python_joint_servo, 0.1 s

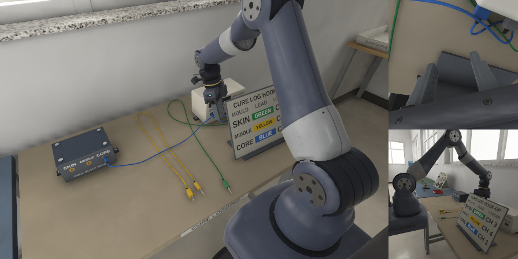R joints 7 51 74 -10 69 -39, 525 -93 112, -25 -14 -96, 59 -80 -4, 46. Torso joints 532. Base. Camera -18 364 645, 64 -40 -66, -53 -85 -1
arm.servo_j([0.121, 0.883, 1.288, -0.178, 1.209, -0.679])
arm.gripper.move(0.046)
torso.move(0.532)
base.move(0.000, 0.000, 0.000)

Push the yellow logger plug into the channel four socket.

arm.servo_j([0.012, 0.814, 1.434, -0.243, 1.113, -0.817])
